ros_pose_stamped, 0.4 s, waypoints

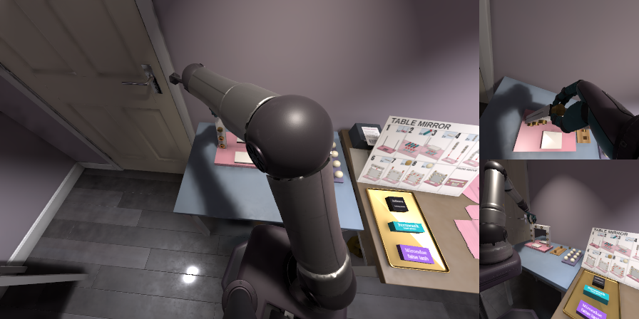R 466 453 259, -2 1 -100, 100 -2 -2, 18, tips 16 31 124, 24 61 125, 6 67 125, -9 40 59, -21 39 54. Base. Camera 6 183 745, 49 19 -85, 36 -93 0
pose: {position: {x: 0.4659, y: 0.4534, z: 0.2590}, orientation: {x: -0.713, y: -0.701, z: 0.003, w: 0.009}}
gripper: {position: 0.0178}
thumb: {thumb_x: 0.0163, thumb_y: 0.0313, thumb_z: 0.1237}
index: {index_x: 0.0242, index_y: 0.0614, index_z: 0.1253}
middle: {middle_x: 0.0058, middle_y: 0.0668, middle_z: 0.1245}
ring: {ring_x: -0.0095, ring_y: 0.0400, ring_z: 0.0589}
little: {little_x: -0.0209, little_y: 0.0394, little_z: 0.0537}
base: {forward: 0.0000, left: 0.0000, turn_left: 0.000}

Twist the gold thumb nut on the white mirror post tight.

pose: {position: {x: 0.4664, y: 0.4493, z: 0.2605}, orientation: {x: -0.624, y: -0.781, z: 0.001, w: 0.002}}
gripper: {position: 0.0240}
thumb: {thumb_x: 0.0154, thumb_y: 0.0275, thumb_z: 0.1240}
index: {index_x: 0.0246, index_y: 0.0654, index_z: 0.1253}
middle: {middle_x: 0.0059, middle_y: 0.0718, middle_z: 0.1247}
ring: {ring_x: -0.0095, ring_y: 0.0400, ring_z: 0.0599}
little: {little_x: -0.0209, little_y: 0.0394, little_z: 0.0547}
base: {forward: -0.0001, left: -0.0001, turn_left: 0.000}
